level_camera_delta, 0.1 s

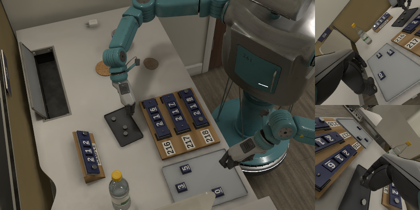R -107 1148 869, -1 100 0, 32 0 -95, 3, tips 15 33 124, 16 60 126, 7 44 70. L 256 1069 592, 0 100 0, 95 0 33, 22, tips 16 -21 107, 16 -73 108, 7 -44 74. Base. Camera 1228, 0 79 62, 100 0 0

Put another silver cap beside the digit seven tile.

R548499532500481499497t502514496i502487496m500500498 L500500500t500500500i500501500m500500499 B500500500
